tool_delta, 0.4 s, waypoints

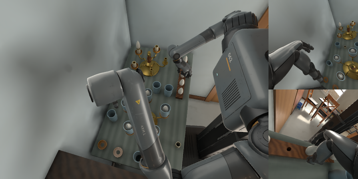R 289 947 690, 0 100 0, 81 0 -58, 51, tips 17 13 124, 27 80 125, 6 80 125, -13 40 67. L -142 494 284, 0 100 1, 55 1 -83, 96, tips 17 13 122, 29 -106 123, 6 -107 125, -13 -40 67. Base. Camera 1018, -7 86 51, 100 8 0

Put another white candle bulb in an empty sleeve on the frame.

R500500512500500500500t500500500i500500500m500500500r500500500 L500500500t500500500r500500500 B500500500
